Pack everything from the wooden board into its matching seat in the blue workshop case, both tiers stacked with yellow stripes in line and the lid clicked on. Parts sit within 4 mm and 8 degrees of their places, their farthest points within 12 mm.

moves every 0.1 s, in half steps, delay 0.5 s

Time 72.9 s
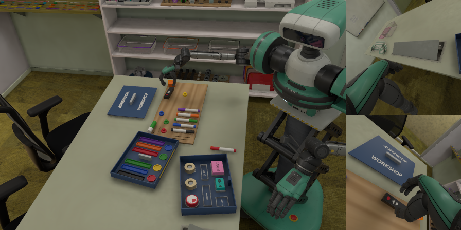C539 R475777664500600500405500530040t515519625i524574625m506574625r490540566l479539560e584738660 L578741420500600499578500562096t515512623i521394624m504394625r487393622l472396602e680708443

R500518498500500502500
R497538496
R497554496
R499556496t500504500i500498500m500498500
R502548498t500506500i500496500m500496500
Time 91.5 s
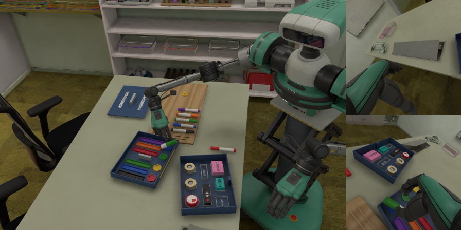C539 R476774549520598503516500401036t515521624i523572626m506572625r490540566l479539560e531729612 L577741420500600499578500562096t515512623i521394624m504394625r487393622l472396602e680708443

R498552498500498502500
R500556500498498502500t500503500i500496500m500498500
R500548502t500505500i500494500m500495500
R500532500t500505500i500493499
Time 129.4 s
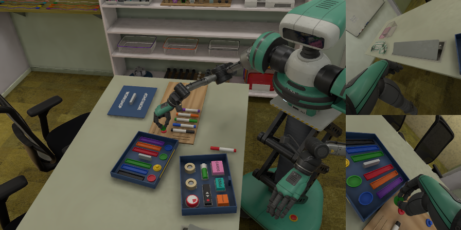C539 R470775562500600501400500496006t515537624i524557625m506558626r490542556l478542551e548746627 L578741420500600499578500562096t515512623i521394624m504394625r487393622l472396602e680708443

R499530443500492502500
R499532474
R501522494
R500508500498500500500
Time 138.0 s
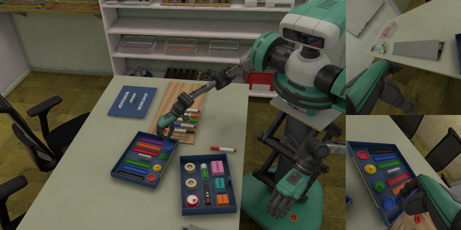C539 R475780548499600501401499485004t514538624i524554625m507560626r490543556l478542551e548749621 L578741420500600499578500562096t515512623i521394624m504394625r487393622l472396602e680708443

R508522500m499490495
R508532500
R504532499
R502528500
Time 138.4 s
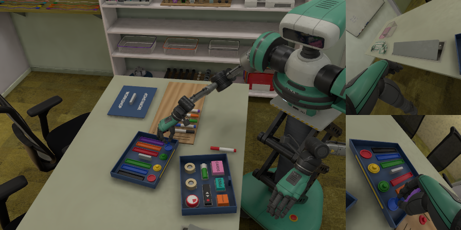C539 R475782547499600500401499484004t514538624i524554625m507560626r490543556l478542551e548749621 L578741420500600499578500562096t515512623i521394624m504394625r487393622l472396602e680708443

R502522500t500510497i499498499m500493497
Rt500503499i500499500m500498499
Rt500499500i500501500m500501500
Rt500499500i500501500m500501500
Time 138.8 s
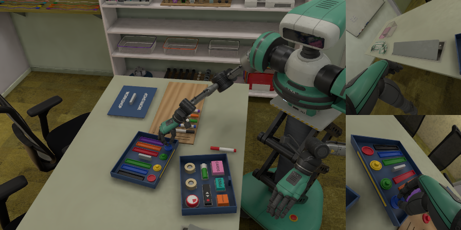C539 R476788547499600500401499484004t514538624i524554625m506560625r490543556l478542551e550751621 L578741420500600499578500562096t515512623i521394624m504394625r487393622l472396602e680708443

Rt500498500i500502500m500501500
Rt500498500i500503500m500502500
Rt500494500i500507500m500505500r500499501l500499501
Rr500499502
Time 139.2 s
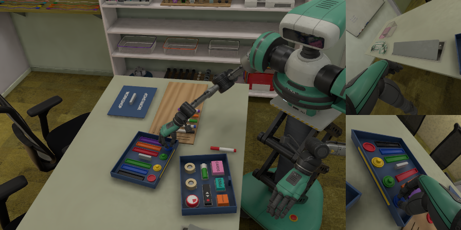C539 R476791547499600500401499484006t514537625i524555625m506561626r490543556l478542551e551752621 L578741420500600499578500562096t515512623i521394624m504394625r487393622l472396602e680708443

Ri500505500m500502500r500498506l501498505
R500496500t501499500m500498500r500499504l501499503
R498480500m500497500r501497504l501498504
R498462502t501498500i500503501m501500500r500499505l501499504
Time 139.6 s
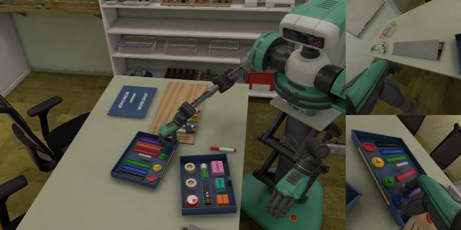C539 R476791547499600500401499484013t514534625i524558625m506564626r490543556l478542551e551752621 L578741420500600499578500562096t515512623i521394624m504394625r487393622l472396602e680708443

R497438507
R495424517t500498500i500502500r500501503l500501503
R489436547e487470537
R483462579r500500501l500500501
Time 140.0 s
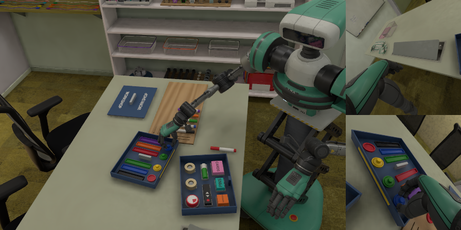C539 R476788547499600500401499485019t515530625i524563625m506564626r490540562l478539556e550751621 L578741420500600499578500562096t515512623i521394624m504394625r487393622l472396602e680708443

R476484598
R475496603
R478502598
R482506587
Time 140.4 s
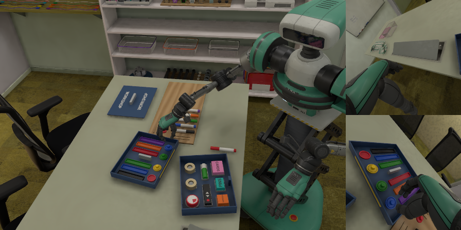C539 R475776552499600500401499485023t515528625i524566625m507566626r490540565l478539559e548747624 L578741420500600499578500562096t515512623i521394624m504394625r487393622l472396602e680708443

R487514560
R492522534
R496516513
R499506504
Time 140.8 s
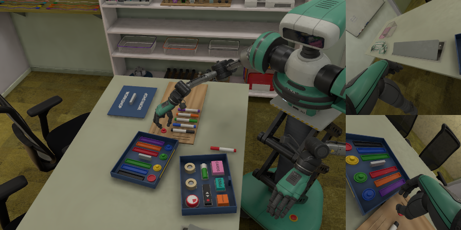C539 R470775574499600500401499484023t515528625i524566625m507566626r490540566l478539560e552741639 L578741420500600499578500562096t515512623i521394624m504394625r487393622l472396602e680708443

hold
R500500500
R500504500
R500518500
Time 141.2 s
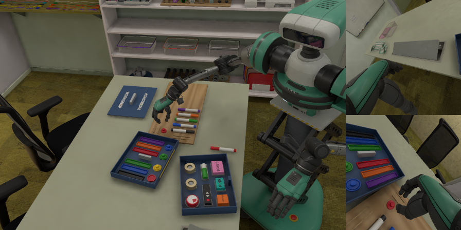C539 R469778580499600500401499484023t515528625i524566625m507566626r490540566l478539560e555740644 L578741420500600499578500562096t515512623i521394624m504394625r487393622l472396602e680708443

R500536502
R500550502
R502556500t500503500i500497500m500496500
R502548500t500506500i500495500m500494500
R502532502i500495500m500494500
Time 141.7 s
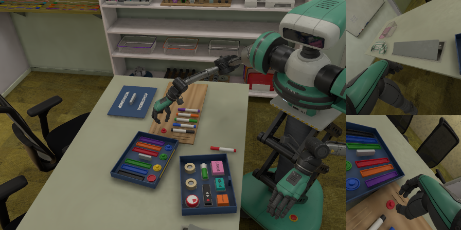C539 R468779581499600500401499484023t515528625i524566625m507566626r490540566l478539560e555740644 L578741420500600499578500562096t515512623i521394624m504394625r487393622l472396602e680708443

R500516500t500505500i500495500m500494500
R500506500t500505500i500495500m500494500
Rt500503500i500495500m500494500
Rt500500499i500494500m499499499
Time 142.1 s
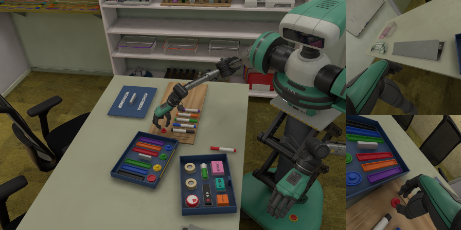C539 R468791581499600500401499484015t515532625i524562625m507562626r490540566l478539560e557743642 L578741420500600499578500562096t515512623i521394624m504394625r487393622l472396602e680708443

Rt500506498i499498499m499496498
Rt501512496i499498498m499495497r500500498l501501498
Rt501514496i499498498m500494497r500500497
Ri499496499l501500497
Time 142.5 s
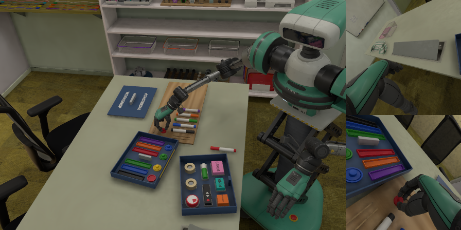C539 R468792581499600500401499484009t515534625i524558626m507557627r490540566l478539560e557744642 L578741420500600499578500562096t515512623i521394624m504394625r487393622l472396602e680708443

Rt500511497i499495499r500500497l501500497
Ri499494498r500500497
R500496500r500500497l500500498
R500484500r500500497l500500498
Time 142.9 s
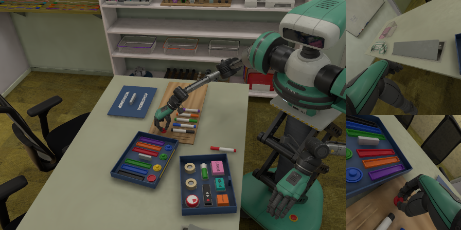C539 R468792581499600500401499484006t516536624i524558625m506557626r490540564l479540558e557744642 L578741420500600499578500562096t515512623i521394624m504394625r487393622l472396602e680708443

R500466498
R498442490500496498500r500501497l500501498
R495426476500494498500
R492434447502492500500
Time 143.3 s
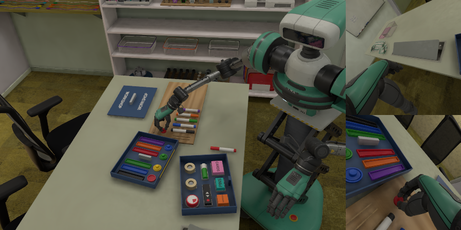C539 R468792581499600500401499484006t515536624i524557625m507557626r490540561l479540555e557744642 L578741420500600499578500562096t515512623i521394624m504394625r487393622l472396602e680708443

R487454415502492500500r500501499l500501498
R484476395500492500500
R484490389498490500500
R484500389498490500500r499501499
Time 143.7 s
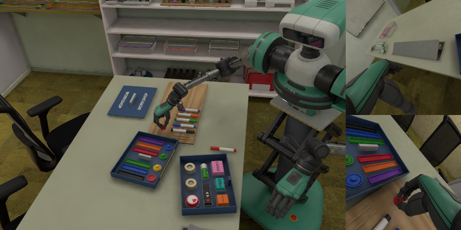C539 R468781579500600500402500482006t515536624i524557625m507557626r490540558l479540553e554741642 L578741420500600499578500562096t515512623i521394624m504394625r487393622l472396602e680708443

R484500389500490500500t500513496m499493497
R484500389500490500500t501514495i498494498r500501499
R485500391500490502500t501515495i498493498m499492497r500501499
R485500391498492502500
